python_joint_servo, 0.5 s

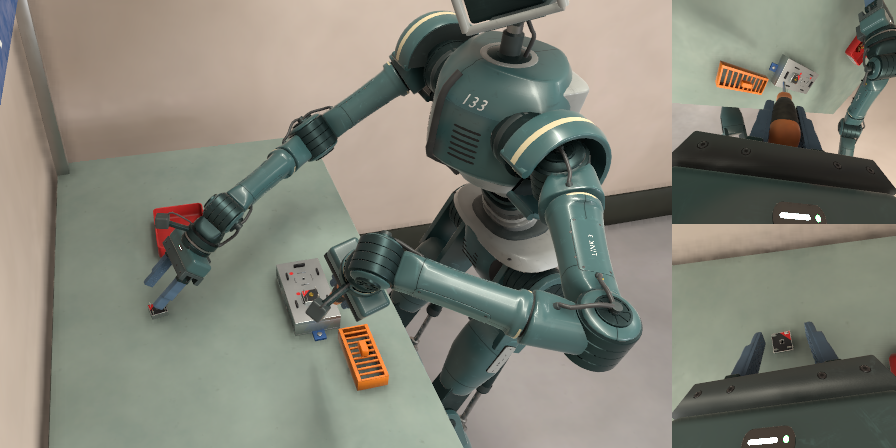R joints 54 6 -58 56 -163 54 43, 691 -45 48, 70 8 -71, 12 -99 1, 56. L joints 70 69 -64 108 -65 80 48, 417 232 227, -3 -57 -82, 21 -81 56, 29. Torso joints 410. Base. Camera 726 953 1000, -29 -72 -63, -94 34 4
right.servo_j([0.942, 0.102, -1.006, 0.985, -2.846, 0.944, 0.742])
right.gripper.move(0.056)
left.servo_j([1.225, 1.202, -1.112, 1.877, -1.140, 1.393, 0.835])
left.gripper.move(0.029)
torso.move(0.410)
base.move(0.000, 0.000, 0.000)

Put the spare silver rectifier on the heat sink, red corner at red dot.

right.servo_j([0.967, 0.091, -1.079, 0.936, -2.820, 0.903, 0.789])
right.gripper.move(0.050)
left.servo_j([1.227, 1.202, -1.110, 1.876, -1.138, 1.395, 0.836])
left.gripper.move(0.000)
torso.move(0.409)
